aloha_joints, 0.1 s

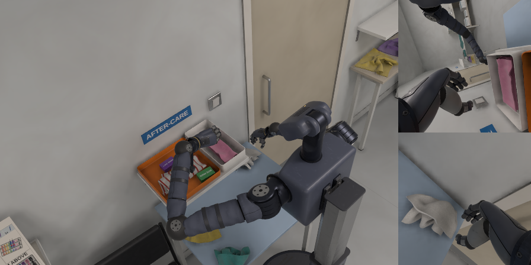R joints 26 35 -40 74 31 -41 19, 605 -279 95, 5 0 -100, 99 14 5, 42, tips 15 18 124, 21 75 126, 4 76 125, -13 76 122, -27 78 109. L joints 72 64 -55 115 123 -51 -105, 506 131 557, 71 -50 -50, 57 82 0, 38, tips 14 -21 124, 21 -74 125, 4 -74 126, -12 -74 122, -27 -76 109. Torso joints 881. Base. Camera -460 776 1763, 60 -37 -71, -63 -77 -13
[1.254, 1.113, -0.965, 2.001, 2.153, -0.890, -1.833, 0.40, 0.014, -0.021, 0.124, 0.021, -0.074, 0.125, 0.004, -0.074, 0.126, -0.012, -0.074, 0.122, -0.027, -0.076, 0.109, 0.459, 0.605, -0.690, 1.288, 0.540, -0.711, 0.333, 0.44, 0.015, 0.018, 0.124, 0.021, 0.075, 0.126, 0.004, 0.076, 0.125, -0.013, 0.076, 0.122, -0.027, 0.078, 0.109, 0.881, 0.000, 0.000, 0.000]

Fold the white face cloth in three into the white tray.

[1.254, 1.112, -0.966, 1.999, 2.153, -0.890, -1.834, 0.40, 0.015, -0.021, 0.124, 0.021, -0.074, 0.125, 0.004, -0.074, 0.126, -0.012, -0.074, 0.122, -0.027, -0.075, 0.109, 0.480, 0.569, -0.704, 1.197, 0.553, -0.660, 0.297, 0.38, 0.015, 0.023, 0.124, 0.021, 0.072, 0.126, 0.004, 0.074, 0.125, -0.013, 0.076, 0.122, -0.027, 0.078, 0.109, 0.881, 0.000, 0.000, 0.000]
